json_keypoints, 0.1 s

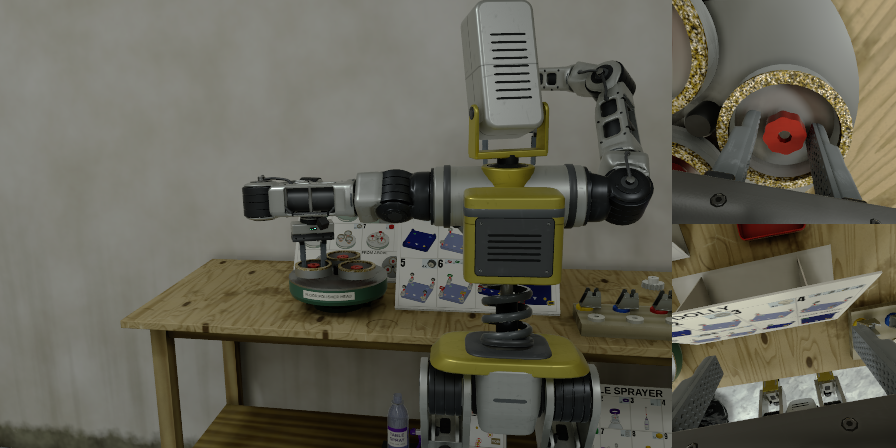R 478 -42 382, 1 0 -100, 0 -100 0, 110. L 367 470 118, 0 0 -100, -31 95 0, 40. Base. Camera -1278 116 594, 96 17 -21, 17 -99 -3
{"right": {"points": [477.3, -42.0, 502.0, 478.1, 23.1, 382.1, 478.2, -106.9, 382.0]}, "left": {"points": [367.4, 470.2, 238.2, 357.8, 499.0, 118.2, 376.7, 441.7, 118.1]}, "base": [0.0, 0.0, 0.000]}

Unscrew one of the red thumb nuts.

{"left": {"points": [367.2, 470.1, 237.9, 363.9, 479.9, 118.0, 370.3, 460.6, 117.9]}}
